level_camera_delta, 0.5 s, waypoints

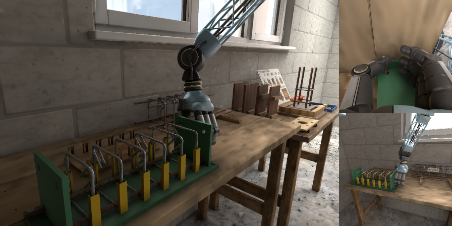R 93 292 713, 7 97 -22, 71 -21 -67, 18, tips 0 -22 176, 30 20 178, 0 19 178, -30 19 178. Camera 318, 0 25 97, 100 -2 0

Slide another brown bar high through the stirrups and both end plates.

R527484542500500500502t500499500i500501500m500500500r500500500
